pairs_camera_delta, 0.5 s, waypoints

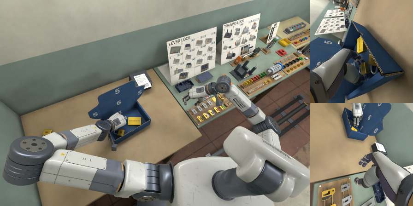R 213 1 1005, -12 51 85, -99 -16 -5, 46, tips 15 16 124, 24 77 125, 6 78 125, -10 40 67, -21 39 59. L -217 121 973, -35 16 92, -81 44 -38, 38, tips 15 -19 124, 23 -71 126, 5 -73 124, -10 -42 56, -22 -42 51. Base. Camera 934, 12 -52 -84

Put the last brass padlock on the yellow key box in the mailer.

R: position x=+0 y=+0 z=+0 grip=+1 thumb thumb_x=+0 thumb_y=-1 thumb_z=+0 index index_x=+0 index_y=+0 index_z=+0 middle middle_x=+0 middle_y=+0 middle_z=+0 ring ring_x=+0 ring_y=+0 ring_z=+0 little little_x=+0 little_y=+0 little_z=+0 | L: position x=-1 y=+1 z=+0 rotation rx=-0.4 ry=-0.1 rz=-0.1 grip=+10 thumb thumb_x=+0 thumb_y=+4 thumb_z=+0 index index_x=+0 index_y=-7 index_z=+0 middle middle_x=+1 middle_y=-5 middle_z=+2 ring ring_x=+0 ring_y=+2 ring_z=+7 little little_x=+0 little_y=+2 little_z=+6 | base forward=+0 left=+0 turn_left=+0.0
